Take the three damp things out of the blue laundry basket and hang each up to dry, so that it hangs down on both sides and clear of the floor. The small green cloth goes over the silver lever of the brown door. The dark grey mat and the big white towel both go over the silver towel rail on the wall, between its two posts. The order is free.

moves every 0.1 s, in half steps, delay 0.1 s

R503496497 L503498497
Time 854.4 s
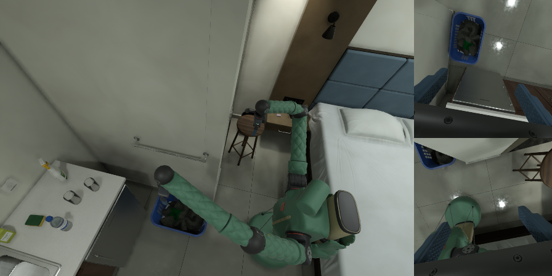C554 R594771470500600500525500597110e696774517 L458757346500600500475500403110e561748287

R503498497 L502500496
R502504496e492506500 L502504496e487520518
R502510496e492512500 L503510494e487528518
R500518497e492520500 L504518496e488536519
R501524499e492528500 L503524497e486542521
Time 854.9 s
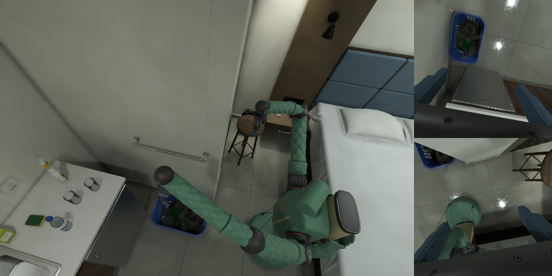C554 R594773470500600500525500597110e696777517 L458759346500600500475500403110e561751287

R503528497e492532500 L503530497e486548521
R503534497e492538500 L502536496e487552518
R502540496e491542503 L502542496e487554515
R502548496e491546505 L502548496e487554509
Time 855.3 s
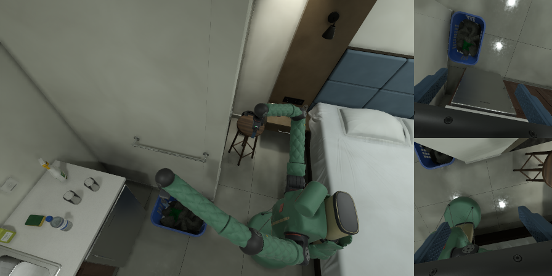C554 R594780470500600500525500597110e696785517 L458766346500600500475500403110e561759287

R502544496e491544503 L503546497e488552511
R503540497e493542501 L504542496e488552514
R503536497e492540500 L504538496e489554518
R503536497e492540500 L503536497e488556519
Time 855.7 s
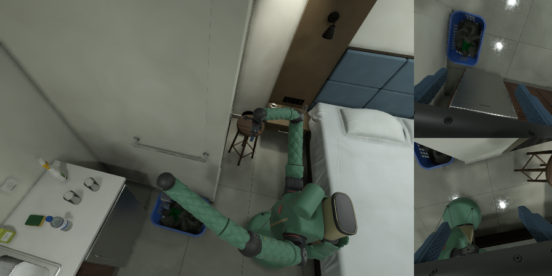C554 R594790470500600500525500597110e696794518 L458776346500600500475500403110e561767286

R500538497e492540500 L503538497e486556521
R500538497e492540500 L503540497e487556518
R502538496e492542500 L502540496e488554517
R503540497e493542501 L502540496e488552517
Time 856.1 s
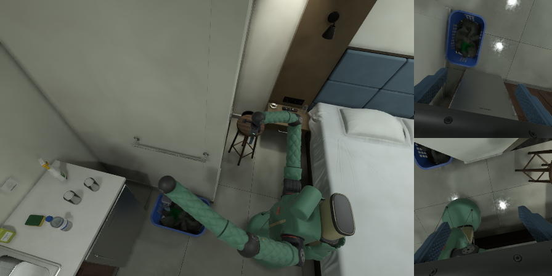C554 R594799470500600500525500597110e696803518 L458785346500600500475500403110e561776286

R503540497e493542501 L503538497e488554517
R503536497e492540500 L503536497e487554518
R502534496e492538500 L503536497e488552517
R500534497e492538500 L503538497e488552517
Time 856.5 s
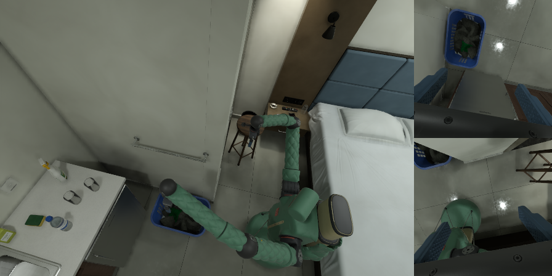C554 R594808470500600500525500597110e696812518 L458794346500600500475500403110e561785286

R501536499e492540500 L502538496e488554517
R503536497e492542500 L502538496e488554517
R503540497e493542501 L503540497e488552514
R502540496e493542501 L503540497e488552514
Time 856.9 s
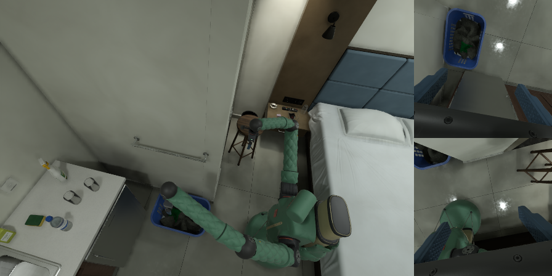C554 R594817470500600500525500597110e696821518 L458803346500600500475500403110e561794286

R500538497e493540501 L503538497e490552515
R500536497e492540500 L503538497e488552517
R501536499e493540501 L503538497e488554517
R503536497e494540500 L502536496e488552517
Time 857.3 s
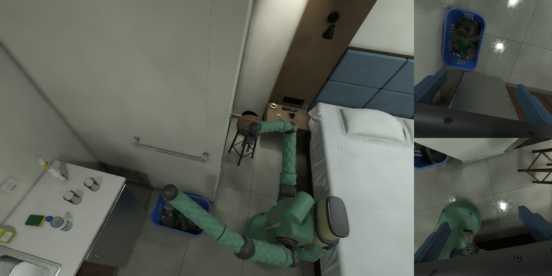C554 R594826470500600500525500597110e695830518 L459812346500600500475500403110e561803286

R503536497e494540500 L502536496e488552517
R503536497e492540500 L503536497e488552517
R500538497e493542501 L503540497e488552514
R500538497e493542501 L501540499e490552515
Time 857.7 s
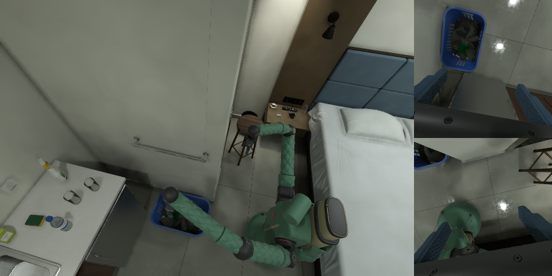C554 R594834470500600500525500597110e695838518 L459820346500600500475500403110e561812286

R501536499e494540500 L502538496e490552515
R503538497e494540500 L503538497e490552515
R503538497e493542501 L503538497e490552512
R502536496e493540501 L501536499e490552515
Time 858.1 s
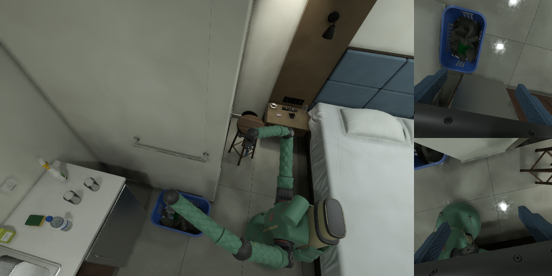C554 R594843470500600500525500597110e695847518 L459829346500600500475500403110e561820286

R500536497e493540501 L502538496e490552515
R501538499e493542501 L502540496e490552512
R501536499e494540500 L503538497e490552512
R503538497e494540500 L501538499e490552515
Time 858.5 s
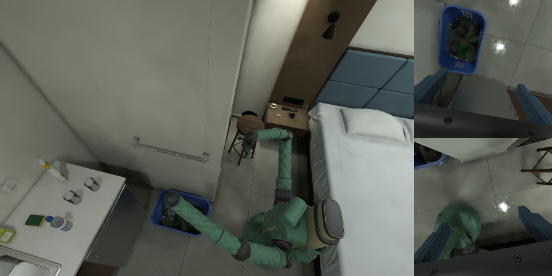C554 R594852470500600500525500597110e695856518 L458838346500600500475500403110e561829286

R502536496e493540501 L503538497e490552515
R501538499e493542501 L503540497e490552512
R501540499e493544501 L502540496e490552512
R501540499e493544501 L500540497e490554512
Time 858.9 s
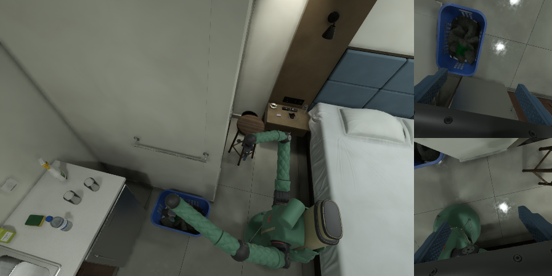C554 R594861470500600500525500597110e695865518 L459847346500600500475500403110e561838286

R500536497e494540500 L501536499e490552515
R502530496e494536497 L503530497e489550518
R503522497e493532495 L503524497e489550521
R501516499e493524498 L501516499e489538518
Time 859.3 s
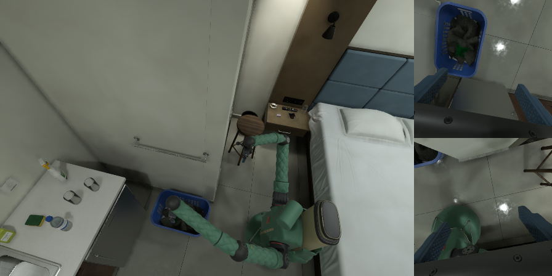C554 R594869470500600500524500597110e695872517 L459854346500600500475500403110e561847288

R501510499e494514500 L501512499e490526515
hold
hold
R500498497
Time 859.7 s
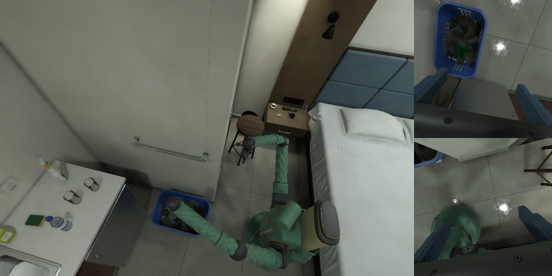C554 R595870470500600500524500597110e695874517 L458856346500600500475500403110e561849288

hold
hold
L505524506500502500460e485518487
L509552516500502500460e477528461
L510580523501504501460e474530448
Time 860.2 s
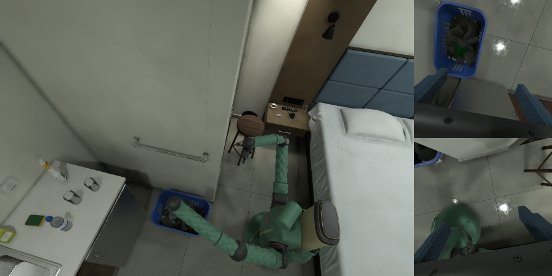C554 R595871470500600500525500597110e695874517 L459860347500600499475499403104e559851283

L514592530501504501460e476526454
L519594532501504501478e469536458
L519600535501506501500e467540465
L514602533503506500500e473534476
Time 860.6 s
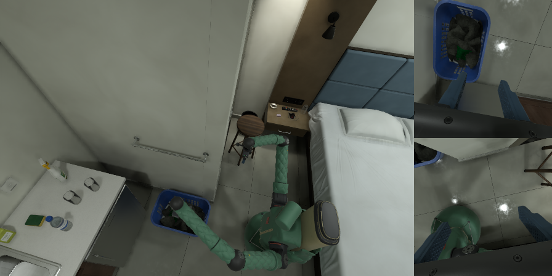C554 R595871470500600500525500597110e695874517 L462880354499600500472499404050e554856272

L516598535503504500500e478526488
L516596532501504501500e478528494
L517600533500506500500e477530499
L517600533500506500500e466546496
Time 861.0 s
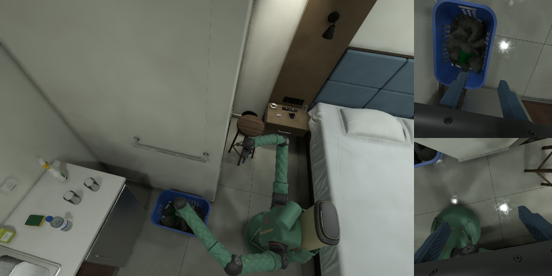C554 R594871470500600500524500597110e695874517 L465902362498600500468500405050e551861269

L516598532501504501500e456558491
L513600532501504501500e460554499
L516600535501506501500e468540510
L516598535501506501500e474536516
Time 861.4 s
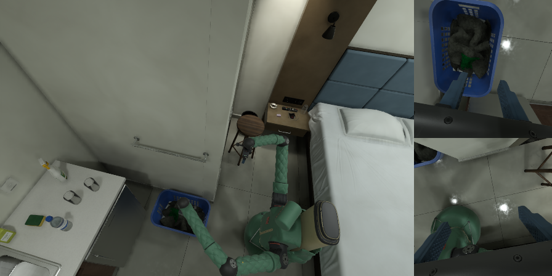C554 R594871470500600500524500597110e695874517 L468924369498600500465500406050e545870267

L517600533501506501500e471538519
L514600530e471540522
L513600532503504500500e471542524
L510600529501506501500e471544524
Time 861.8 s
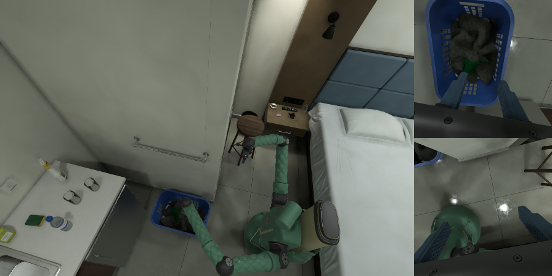C554 R594871470500600500525500597110e695874517 L471946376497600501461500408050e540876270

L509602527501506501500e471546524
L508602523503504503500e472544523
L504604519503502506500e474546522
L501602516504502507500e475548520
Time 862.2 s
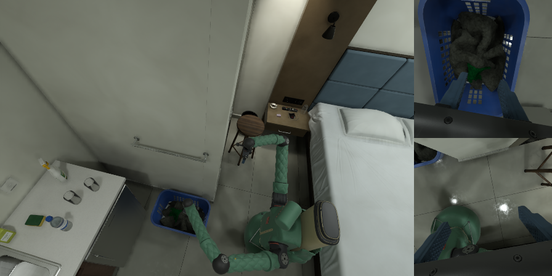C554 R594871470500600500525500597110e695874517 L473969382495600502458500409050e535884274

L501600516504504507500e475550520
L501586513e478544523
L500566508501502504500
L500534506
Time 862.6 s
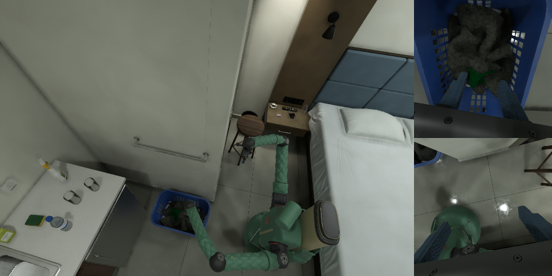C554 R594871470500600500525500597110e695874517 L473989385491600504456500410050e531892277

hold
hold
hold
hold
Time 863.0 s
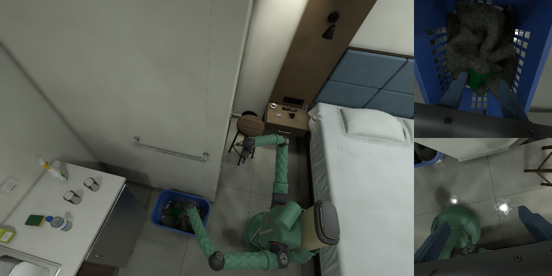C554 R594871470500600500525500597110e695874517 L473992386490599504456500410050e531893277

hold
L501496499
L500494497
hold
L501496499
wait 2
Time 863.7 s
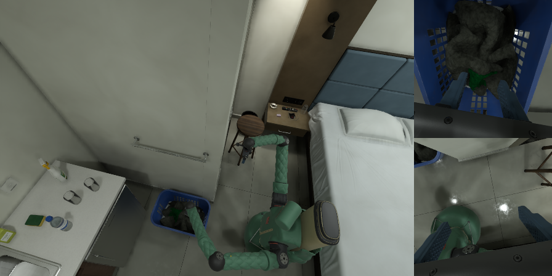C554 R594871470500600500525500597110e695874517 L473992386490599504456500410050e531892277

L487516507501500501500
L474536516
L461558523503502503500
L454566527e478558547
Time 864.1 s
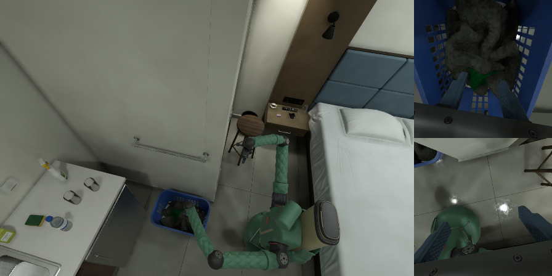C554 R594871470500600500525500597110e695874517 L468999389489599505455500410050e528898281

L451572529503500503500
L449570531503500506500e474584546
L449570531503502506500e475600537
L451572529503502506500
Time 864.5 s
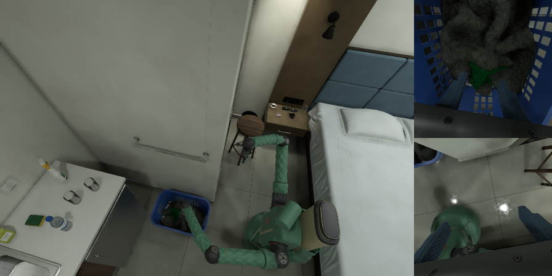C554 R594871470500600500524500597110e695874517 L457999395487599507455500411050e524914290

L457562524
L467544520501500504500
L481520509503500503500
hold
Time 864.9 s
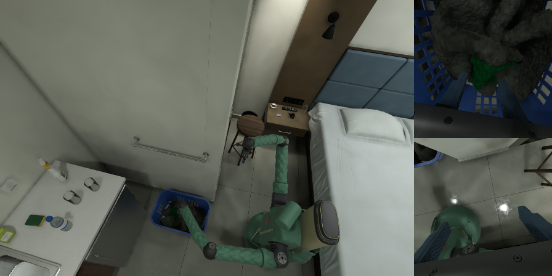C554 R594871470500600500524500597110e695874517 L450999400485599508454500411050e522924296

hold
hold
hold
hold
L496514504500500503489
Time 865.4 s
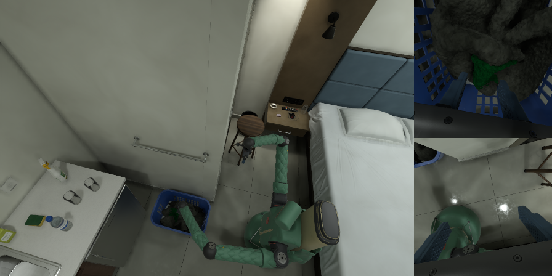C554 R594871470500600500525500597110e695874517 L449999400485599508454501411050e522924296

L488532508
L484550512500500503500
L478556512501500504500
L481556512
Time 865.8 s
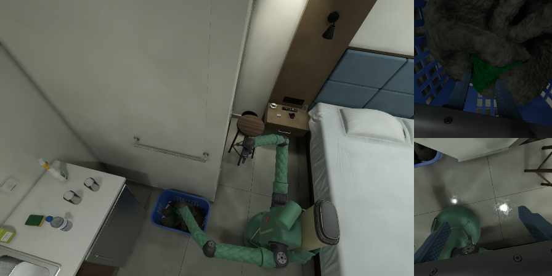C554 R594871470500600500524500597110e695874517 L446999402483598508454500411039e521932301

L483550511503500503500e502546534
L487542507e502542528
L493530504
L496528501
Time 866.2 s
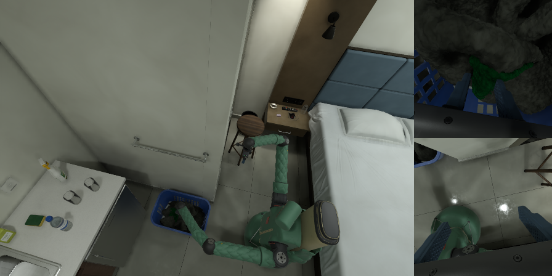C554 R594871470500600500525500597110e695874517 L443999404482598509454500411039e521939306

L496518501
L497508500
hold
hold
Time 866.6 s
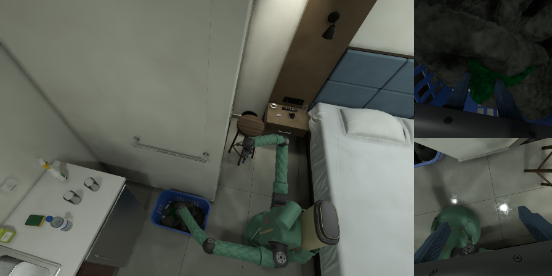C554 R594871470500600500525500597110e695874517 L442999404482598509454500411039e521942307

hold
hold
hold
hold
L501496499500500500461
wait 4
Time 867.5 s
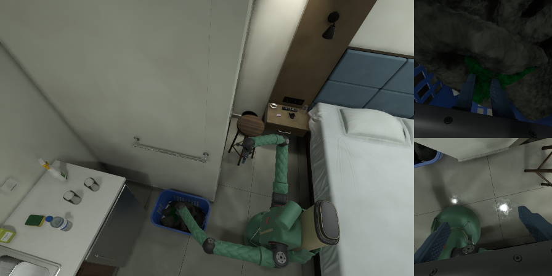C554 R594871470500600500525500597110e695874517 L443999404482598509454500411004e521941307

hold
hold
hold
hold
L501474499
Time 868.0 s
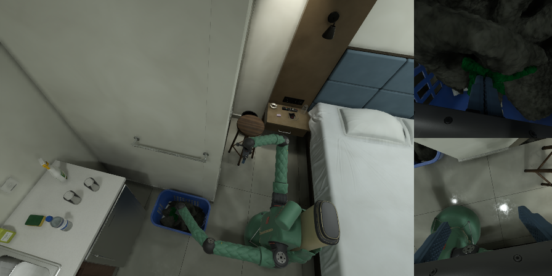C554 R594871470500600500525500597110e695874517 L443999404482598509454500411002e521941307

L503450497
L503424494
L503410494499502499500
L507404493
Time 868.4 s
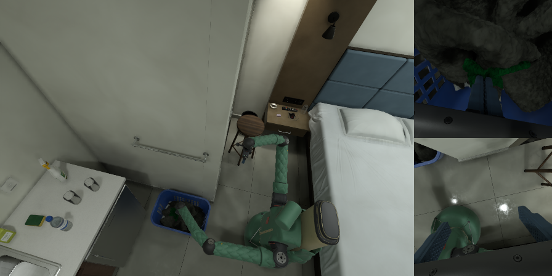C554 R594871470500600500525500597110e695874517 L443999403482598509454500411002e521933303

L510404490e503452486
L516404488499500496500e508448482
L522398485e506448480
L528392480e508442471
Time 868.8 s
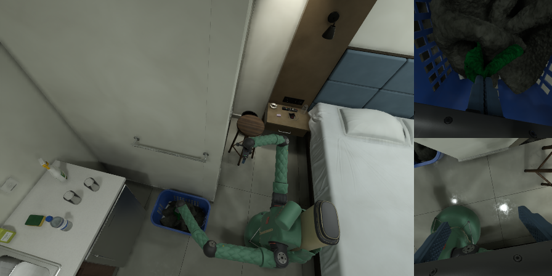C554 R594871470500600500525500597110e695874517 L446999401484598508454500411002e523919297

L532390479499500499500e511442468
L535390479497502497500e514444471
L533392477499502496500e514448471
L533396477499500496500e515450472
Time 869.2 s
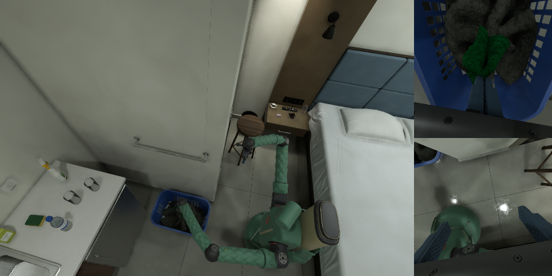C554 R594871470500600500525500597110e695874517 L452994397485599507453499412002e526905288

L532396479e515452475
L529408481499500499500e515460481
L522432485e510474490
L510464490500502497500
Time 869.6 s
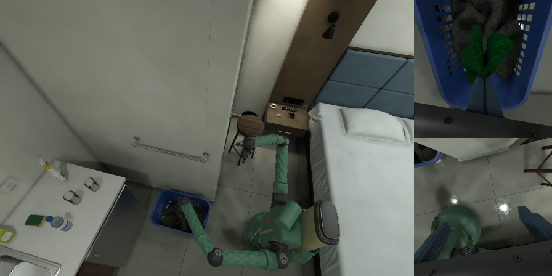C554 R595871470500600500525500597110e695874517 L459975393486599507453500412002e530894282

L504484496
hold
hold
hold
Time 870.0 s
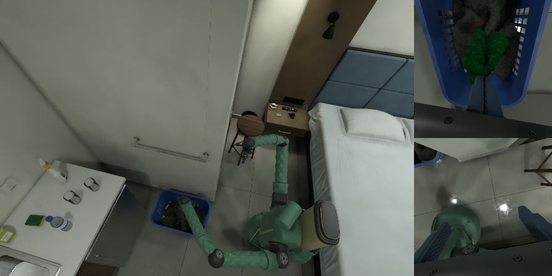C554 R594871470500600500524500597110e695874517 L459972392487599507452500412002e530894281

hold
hold
hold
hold
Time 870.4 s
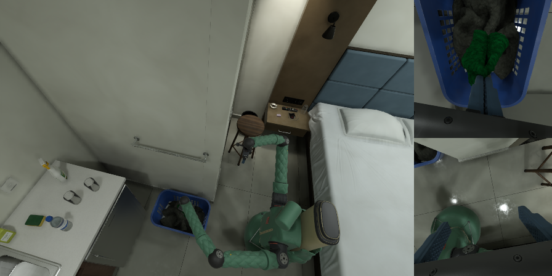C554 R594871470500600500524500597110e695874517 L459972392487599507452500412002e530894281

hold
hold
hold
hold
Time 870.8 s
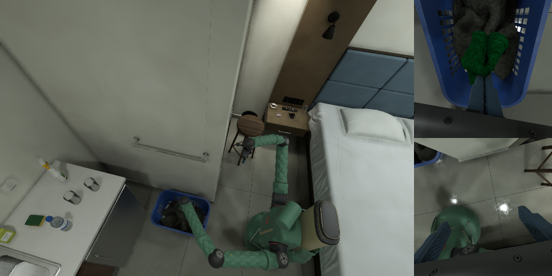C554 R594871470500600500524500597110e695874517 L459972392487599507452500412002e530894281

hold
hold
hold
R496500481500496508460e487512509 L510476493
R491502464501492518460e478526518 L522452488500502503500
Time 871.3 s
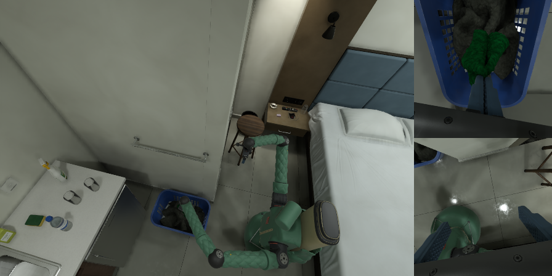C554 R594871470500600500524500597110e695875518 L460972392487599507452500412002e531893281

R485502448502488526460e469536523 L532426484
R481502438502486531460e467538523 L537414482501504501500
R478504433502484534468e465540524 L539408477501504501500
R481502433500484535500e465538521 L540410479501504501500
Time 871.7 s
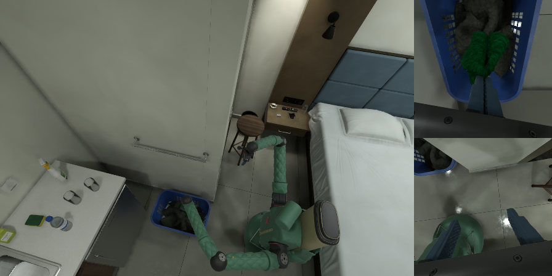C554 R590872459480598500515503599070e689882522 L466956389486599508450500413002e536883273

R480502434499484534500e464538520 L540410479501504501500
R480502434500484533500e473528515 L540412479501504501500
R480504431502484534500e486516508 L542410480501504501500
R481500430500484535500e486516508 L543410479501504501500
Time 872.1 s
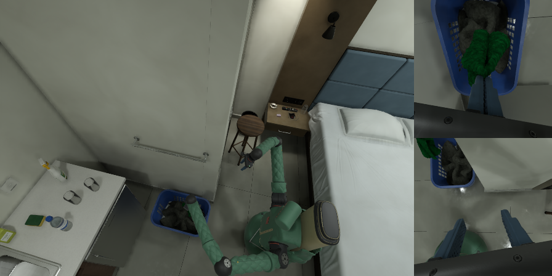C554 R586873445456590497502504600055e684887525 L475938385484598509448500415002e542874266

R478502433500484535500e477524510 L545410480501506501500
R477504434500484535500 L545410480501506501500
R476506435500484533500 L545412480501504501500
R476506435500484533500 L547412481501504501500e528468483
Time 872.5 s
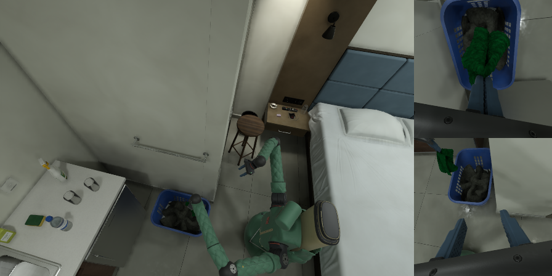C554 R581874431435576491490502599055e681890526 L484919380483598511445500416002e548867259

R470510430497484535500 L547412481501504501500e530466483
R465512427494486535500 L547412481501504501500e529470484
R457518425492488535500 L546414482501504501500e525476485
R453522420489488535500 L547412481501504501500e526474487
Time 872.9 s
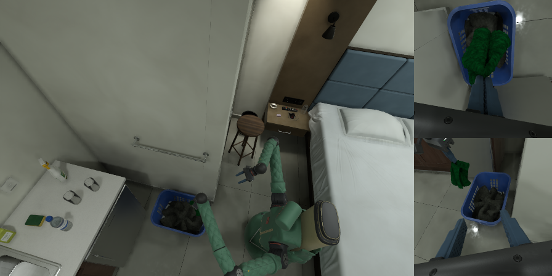C554 R573877416420557482479501598055e677890526 L494901377482598512443500418002e556859254

R450526423489488535500 L547414481501504501500e527474488
R448528423489488535500 L550410481501504501500e527474488
R446528424489488535500 L547412481500504503500e526478490
R446530424489488535500 L547412481500506503500e526478492
